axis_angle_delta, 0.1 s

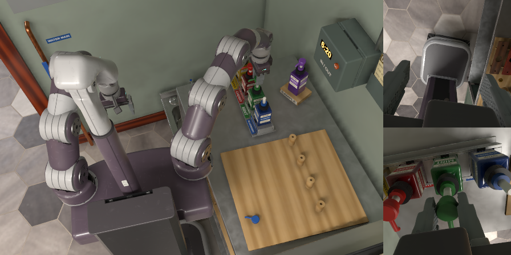R 438 -521 221, 0 0 -100, -100 -7 0, 28. L 411 47 218, 0 0 -100, 0 -100 0, 94. Base. Camera -564 -153 1511, 54 -4 -84, -19 -98 -8

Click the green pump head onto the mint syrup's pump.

right position: 0.0 0.0 -0.9; rotation: -0.75 -0.66 -0.01 0.1; gripper: 1.8
left position: 0.0 0.0 0.0
base: 0.0 0.0 0.0
